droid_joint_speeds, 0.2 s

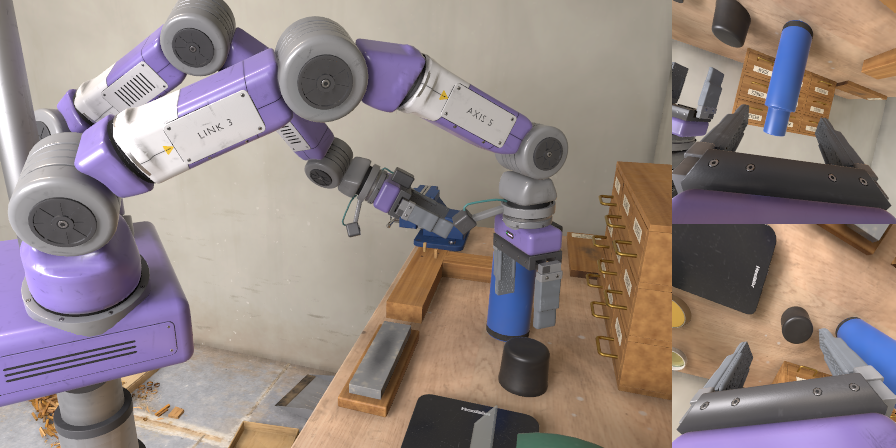R joints 11 53 -6 61 -17 58 4, 593 -336 162, 7 -2 -100, 20 98 -1, 94. L joints -55 68 -47 102 -26 -41 45, 603 -115 216, 75 -50 -44, 52 85 -7, 94. Torso joints 356. Camera 57 -859 530, 39 86 -33, 91 -42 -1

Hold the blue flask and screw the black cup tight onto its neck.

[0.00, 0.51, 0.01, -0.58, 0.05, 0.05, 0.08, 0.00, 0.44, 0.75, 0.06, -0.69, 0.49, -0.76, -0.39, 0.00, 0.000]
